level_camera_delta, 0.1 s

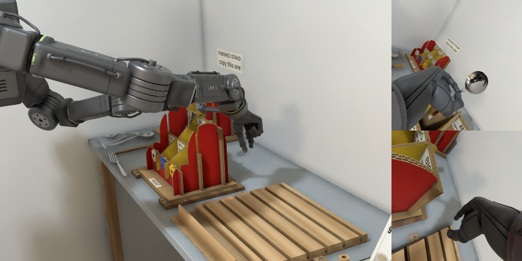R 113 490 1351, 13 98 -14, 51 6 86, 14, tips 13 21 105, 13 58 105, 5 36 62, -8 34 56, -18 33 50. L -39 383 1476, 97 21 -7, -6 -5 -100, 0, tips 14 -32 90, 16 -44 91, 5 -37 57, -8 -35 50, -18 -33 45. Base. Camera 612, -2 31 95, 100 6 0

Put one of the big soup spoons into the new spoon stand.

R500500500500500500500t500500500i500500500m500500500r500500500l500500499 L490539510500497499501t501496498i500503498m500500500r500500500l501500501 B500500500
